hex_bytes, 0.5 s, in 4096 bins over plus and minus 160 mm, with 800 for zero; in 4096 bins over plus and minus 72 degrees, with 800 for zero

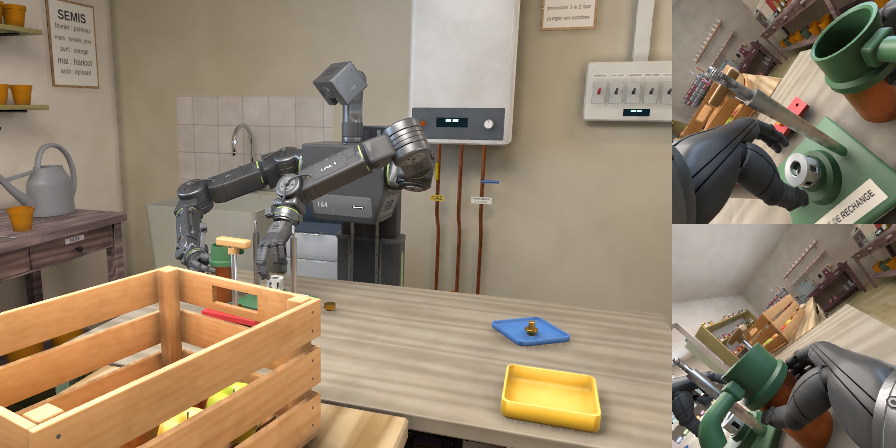R -277 386 1372, 88 7 -47, -47 0 -88, 50, tips 13 9 105, 17 71 105, 3 71 105, -10 71 103, -23 66 92. L -140 376 1314, 12 99 -10, 51 2 86, 57, tips 12 -4 105, 20 -73 106, 5 -74 105, -8 -34 56, -18 -33 50. Base. Camera 1302, 0 20 98, 100 -1 0

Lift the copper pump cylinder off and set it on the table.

8008008008008008004957DD69E8347FF8E48107FF89380E8008577FA7FB85080081F80C8E98008008007CF8027C58058008558077FF849801800800800800800800800800800
